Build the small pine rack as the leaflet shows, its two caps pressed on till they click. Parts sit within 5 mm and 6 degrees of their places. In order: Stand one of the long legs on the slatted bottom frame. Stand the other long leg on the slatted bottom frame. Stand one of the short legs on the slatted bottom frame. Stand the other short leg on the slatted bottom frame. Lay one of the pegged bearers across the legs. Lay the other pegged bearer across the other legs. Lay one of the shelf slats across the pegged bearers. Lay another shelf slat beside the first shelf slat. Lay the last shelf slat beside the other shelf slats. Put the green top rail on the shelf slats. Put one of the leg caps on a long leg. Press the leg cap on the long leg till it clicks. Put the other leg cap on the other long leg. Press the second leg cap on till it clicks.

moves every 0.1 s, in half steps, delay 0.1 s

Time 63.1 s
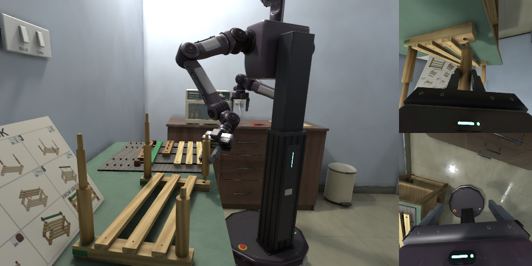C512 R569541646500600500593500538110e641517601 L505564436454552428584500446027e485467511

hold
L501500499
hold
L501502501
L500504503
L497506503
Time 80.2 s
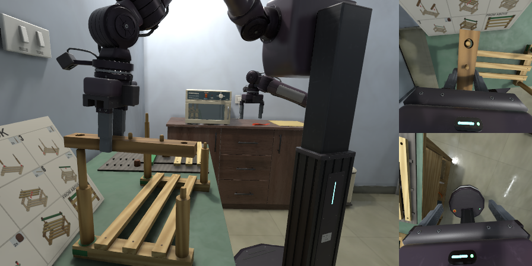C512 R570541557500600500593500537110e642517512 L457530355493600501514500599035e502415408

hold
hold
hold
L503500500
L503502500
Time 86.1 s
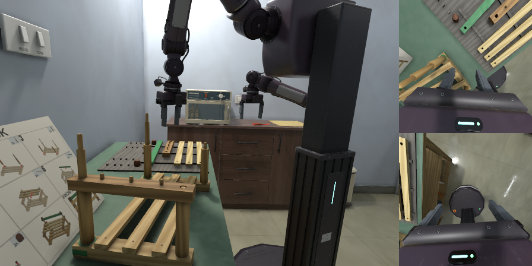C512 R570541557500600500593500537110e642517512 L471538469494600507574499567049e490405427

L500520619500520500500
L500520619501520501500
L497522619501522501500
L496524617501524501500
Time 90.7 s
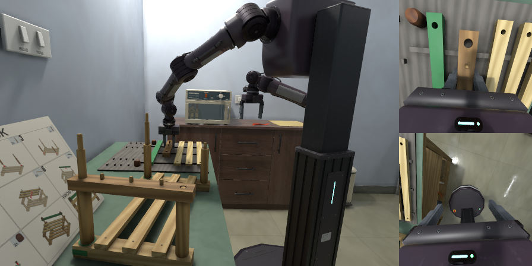C512 R570541557500600500593500537110e643517512 L459586556500599512600500503035e483483485

L503482497
L503466500
L501452499
L503448497
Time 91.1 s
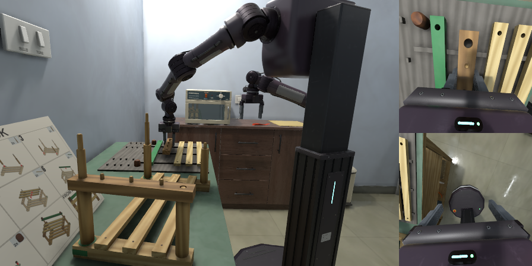C512 R570541557500600500593500537110e643517512 L459581556500599512600500503035e482481484

L504454499
L503470500
L501486499
hold
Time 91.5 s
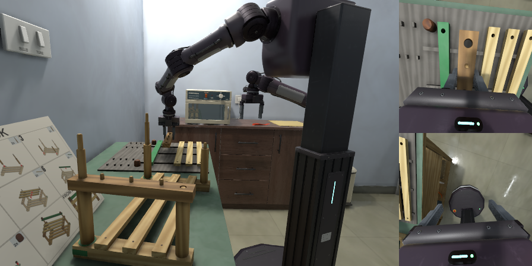C512 R570541557500600500593500537110e643517512 L459573556500599512600500503035e479478481

hold
hold
R503494497 L504492499
R503482497e496482501 L504480499e503486506
R503466500e496464501 L501462499e503468506
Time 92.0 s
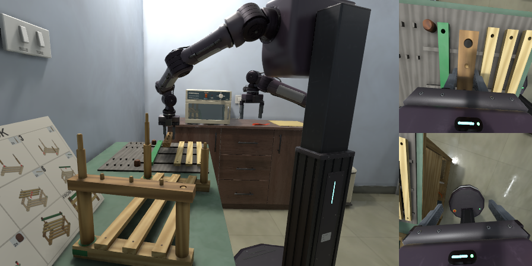C512 R570541557500600500593500537110e643517512 L459572556500599512600500503035e479478480

R503454500e494456503 L501450499e503456506
R503448497e493456504 L503446497e499454504
R503448497e493458504 L503448497e499456504
R503456500e494460503 L503456497e503460506
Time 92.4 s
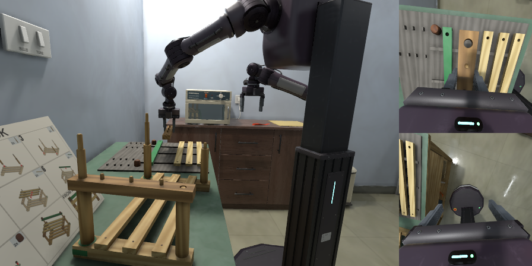C512 R570530557500600500593500537110e642509512 L459562556500599512600500503035e478469480

R503462500e497460503 L503460497e504462507
R501472499e500460500 L504470499e507466510
Re499474499 L503484500e506480511
R504498499
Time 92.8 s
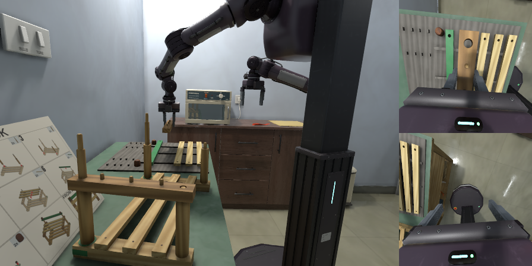C512 R570523557500600500593500537110e642500512 L459555556500599512600500503035e479461480

hold
hold
hold
L504492487500496500500
L506486475500492500500
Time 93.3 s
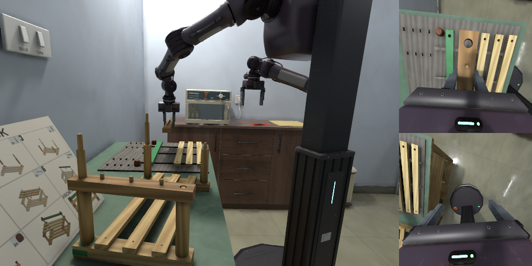C512 R570523557500600500593500537110e643499512 L459555556500599512600500503035e479460481

L507476456500484500500
L508466441500476500500
L510456419500468500500
L511448401500462500500
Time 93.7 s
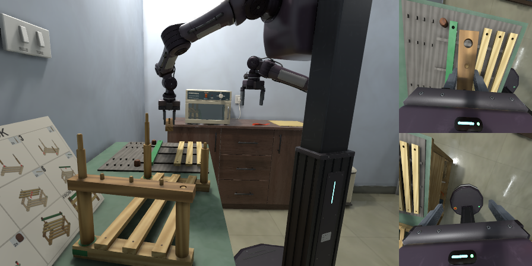C512 R570523557500600500593500537110e643499512 L459550547498599512599500515035e476457470

L513442394500462500500
L513440391499462499500
L514440390499462499500
L514442390499464499500
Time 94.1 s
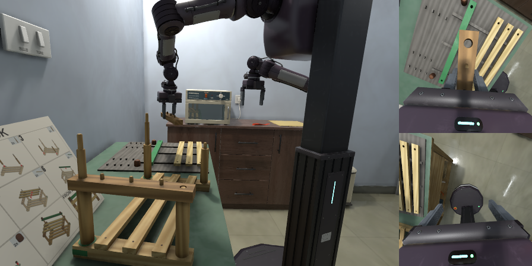C512 R570523557500600500593500537110e643499512 L461540528495599512592500539035e472442449

L513442388500464500500
L514444387500464500500
L516446385499464499500e542368460
L514450384499464499500
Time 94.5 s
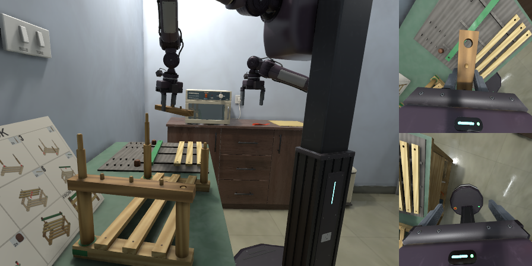C512 R570523557500600500593500537110e642499512 L464527501491599509575501566035e475411436

L513454383500462500500
L513460383500462500500
L514470381500460500500
L514480381500458500500
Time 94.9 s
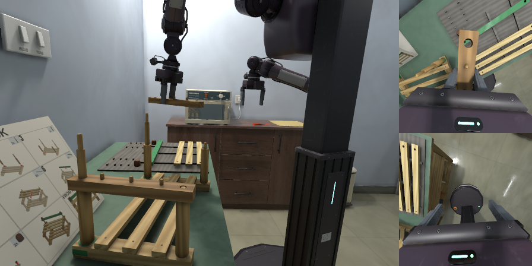C512 R570523557500600500593500537110e642499512 L466518478490599507556500583035e489387429

L513488388500458500500
L513496402500462500500
L511504421499470499500
L508506441499478499500
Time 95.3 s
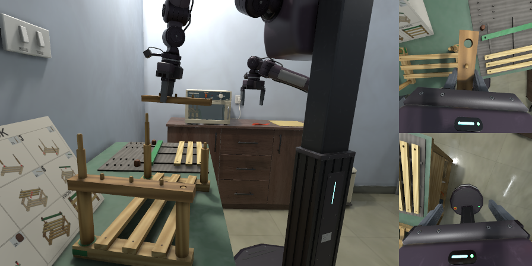C512 R570523557500600500593500537110e642499512 L469514451488599503524500597035e500377424

L504502467500488500500
hold
hold
hold
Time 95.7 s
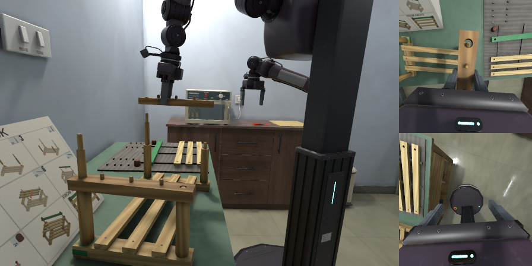C512 R570523557500600500593500537110e642499512 L470516443488599502514500599035e502377423

hold
hold
L503500500
hold
hold
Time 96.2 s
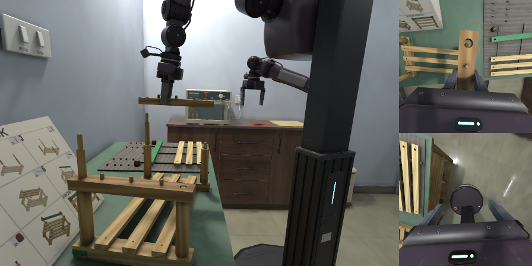C512 R570523557500600500593500537110e642499512 L470516443488599502514500599035e502377423

hold
L504508499
L504522499
L503530497e476530493
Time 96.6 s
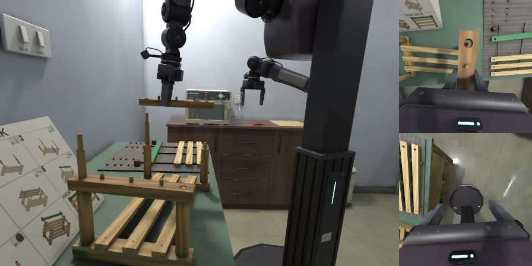C512 R570523557500600500593500537110e642499512 L470517444488599502514500599035e501378423

L503534497
L503532497
L504530499
L504528501
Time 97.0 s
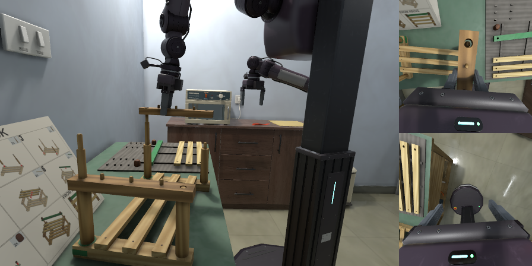C512 R570523557500600500593500537110e642499512 L470525443488599502514500599035e495384422

L504526499
L504516499
hold
hold
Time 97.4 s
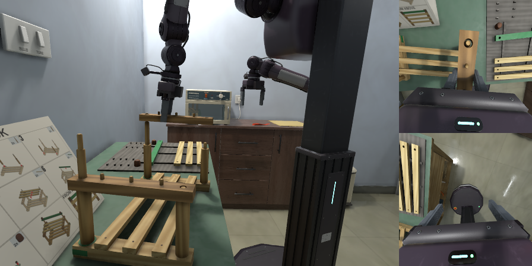C512 R570523557500600500593500537110e642499512 L470530443488599502514500599035e491388423

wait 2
L503498497
L503500497
hold
L504502499
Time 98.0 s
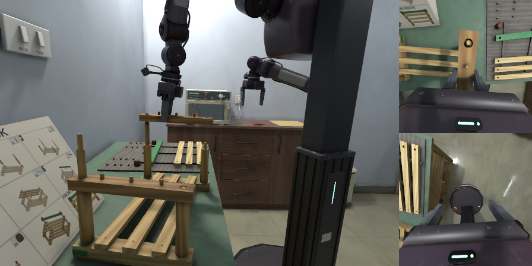C512 R570523557500600500593500537110e642499512 L470530443488599502514500599035e491389423

L504510499
L503518497
L503526497
L501532499
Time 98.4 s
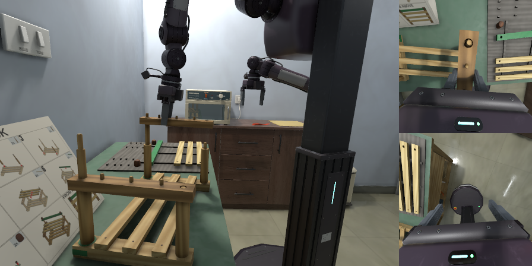C512 R570523557500600500593500537110e642499512 L470533443488599502514500599035e490391423

L503536500
L503536500
L503536500
L503534497
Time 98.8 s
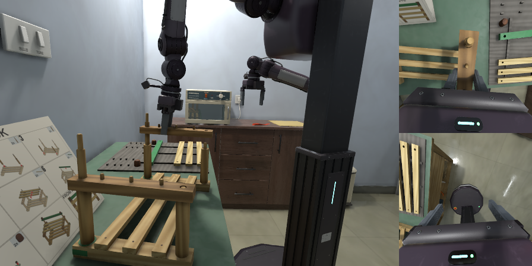C512 R570523557500600500593500537110e642499512 L470542443488599502514500599035e485398425

L503528497
L504522499
hold
hold
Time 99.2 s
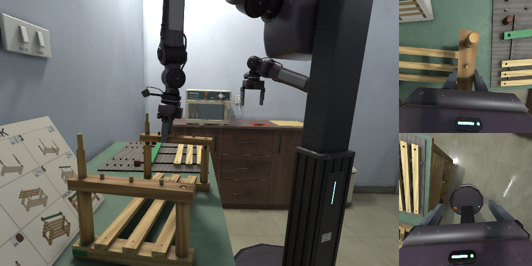C512 R570523557500600500593500537110e642499512 L470548443488599502514500599035e481404427

L501498499
hold
hold
L503502500
L503508500
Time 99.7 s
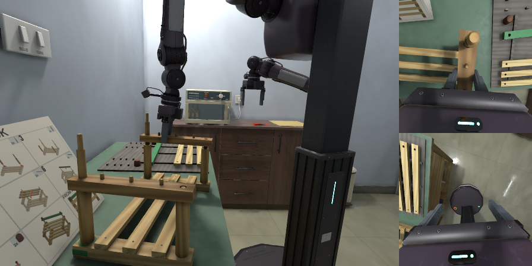C512 R570523557500600500593500537110e642499512 L470548443488599502514500599035e481405427

L503512497
L503516497
hold
L503502500500500500513
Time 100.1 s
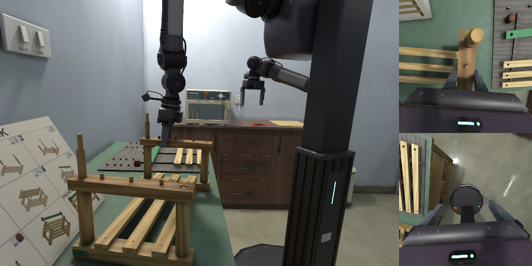C512 R570523557500600500593500537110e642499512 L470552443488599502514500599035e479407428

hold
hold
hold
hold
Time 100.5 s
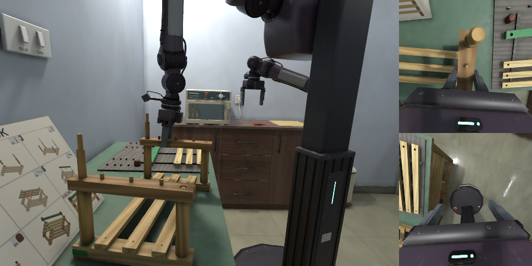C512 R570523557500600500593500537110e642499512 L470552443488599502514500599044e479408428

hold
hold
L501492499
L501486499
L503476497
